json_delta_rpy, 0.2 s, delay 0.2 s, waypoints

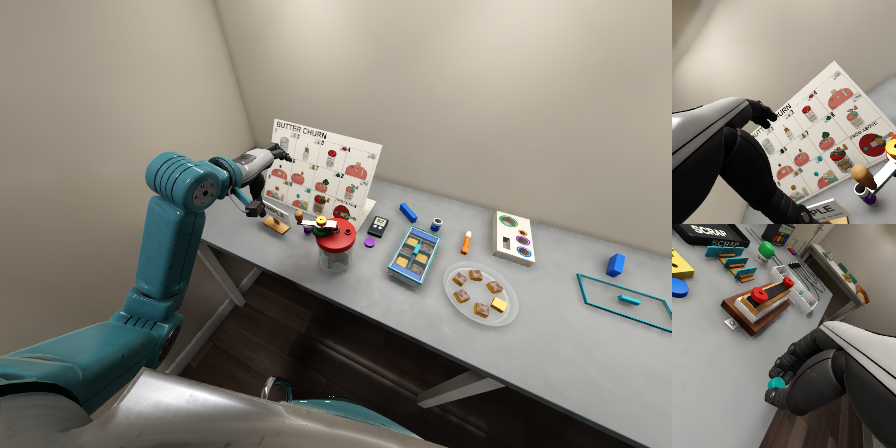R 221 -756 86, 2 -3 -100, -14 -99 3, 12, tips 15 31 124, 24 56 126, 7 59 125. L 499 240 282, 43 -5 -90, -89 11 -43, 96, tips 16 27 114, 21 -120 115, 4 -121 117. Base. Head 12 47. Camera 111 16 605, 67 14 -73, 20 -98 0

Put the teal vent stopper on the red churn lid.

{"right": {"position": {"x": 23.0, "y": 38.8, "z": 21.0}, "rotation": {"roll": -1.9, "pitch": -0.8, "yaw": 7.5}, "grip": 0.00, "thumb": {"thumb_x": 2.0, "thumb_y": 15.9, "thumb_z": -5.0}, "index": {"index_x": -1.9, "index_y": -7.7, "index_z": -2.8}, "middle": {"middle_x": -0.4, "middle_y": -7.0, "middle_z": -3.0}}, "left": {"position": {"x": -0.7, "y": -0.4, "z": 0.0}, "rotation": {"roll": -0.2, "pitch": -0.1, "yaw": -0.1}, "thumb": {"thumb_x": -0.1, "thumb_y": 0.2, "thumb_z": -0.1}, "index": {"index_x": 0.0, "index_y": -0.7, "index_z": 0.1}, "middle": {"middle_x": -0.1, "middle_y": 0.0, "middle_z": -0.1}}, "base": {"forward": 0.1, "left": -0.1, "turn_left": 0.0}, "head": {"pan": -0.1, "tilt": 0.0}}
